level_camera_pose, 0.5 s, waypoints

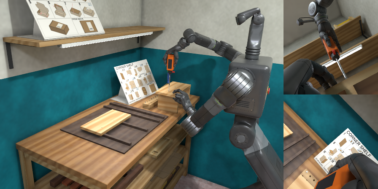R 203 350 1592, -1 100 2, -94 -2 34, 36, tips 15 21 124, 21 72 126, 4 72 126, -12 69 122, -28 88 110. L 241 546 1532, -74 -2 67, -1 100 1, 27, tips 15 -26 124, 24 -67 126, 6 -68 125, -10 -40 66, -22 -39 60. Base. Camera 689, 1 34 94, 100 -3 0
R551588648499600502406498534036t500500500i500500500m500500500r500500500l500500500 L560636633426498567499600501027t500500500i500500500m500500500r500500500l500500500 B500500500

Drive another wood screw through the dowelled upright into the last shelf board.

R551590648498600502406498534021t501526493i499483496m500491497r501496499l500501500 L560636633426498567499600502026t500499500
